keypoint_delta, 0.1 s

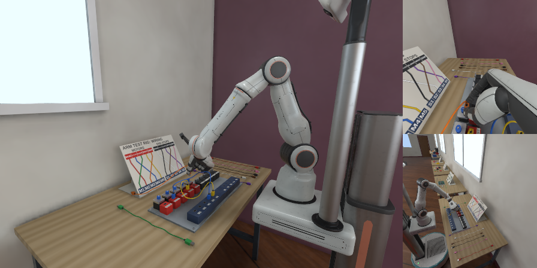R -52 389 987, -47 79 38, 62 -1 78, 1, tips 17 50 177, 22 81 179, 10 64 89, -14 61 79, -31 59 72. Base. Camera 533, 0 19 98, 100 -2 0

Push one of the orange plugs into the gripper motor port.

R514533506506503499502504492t506527491i505473489m500500500r500500500l501500501 B500500500
